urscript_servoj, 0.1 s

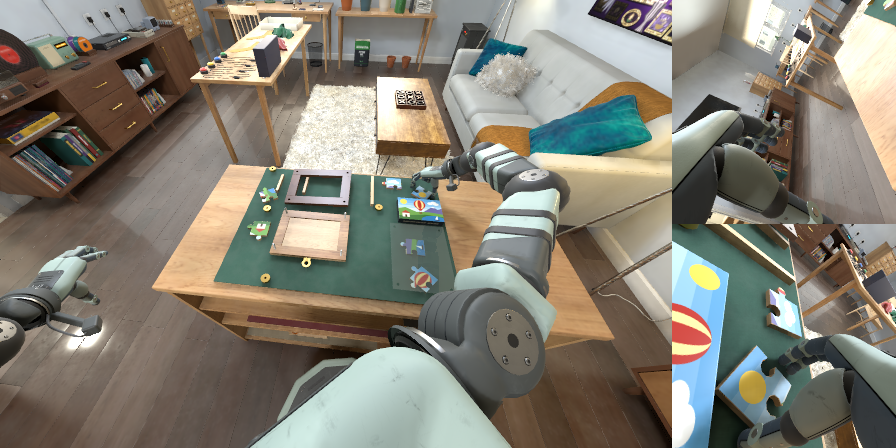R joints 111 78 38 49 28 -41 -106, 441 -647 20, 1 0 -100, 98 22 1, 69, tips 13 -2 105, 20 80 105, 5 79 105, -8 34 55. L joints 135 -10 -40 117 -59 33 -37, 558 262 161, 44 4 -90, -84 38 -39, 81, tips 13 10 103, 18 -89 104, 3 -89 105, -11 -90 102. Torso joints 674. Base. Head -34 52. Camera 115 -43 600, 51 -34 -79, -56 -83 0
servoj([1.9338, 1.3528, 0.6638, 0.8621, 0.4888, -0.7196, -1.8507]) # right
rq_move(37) # right
set_thumb([0.013, -0.002, 0.105]) # right
set_index([0.020, 0.080, 0.105]) # right
set_middle([0.005, 0.079, 0.105]) # right
set_ring([-0.008, 0.034, 0.055]) # right
servoj([2.3554, -0.1681, -0.6926, 2.0474, -1.0315, 0.5823, -0.6477]) # left
rq_move(0) # left
set_thumb([0.013, 0.010, 0.103]) # left
set_index([0.018, -0.089, 0.104]) # left
set_middle([0.003, -0.089, 0.105]) # left
set_ring([-0.011, -0.090, 0.102]) # left
set_torso([0.674])
set_base([0.000, 0.000, 0.0000])
set_head([-0.5885, 0.9110])

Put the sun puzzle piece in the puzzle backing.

servoj([1.9308, 1.3491, 0.6607, 0.8595, 0.4911, -0.7214, -1.8495]) # right
rq_move(72) # right
set_thumb([0.013, 0.005, 0.105]) # right
set_index([0.020, 0.072, 0.105]) # right
set_middle([0.005, 0.072, 0.105]) # right
servoj([2.3567, -0.1691, -0.6929, 2.0477, -1.0311, 0.5816, -0.6465]) # left
set_base([0.000, 0.000, -0.0001])
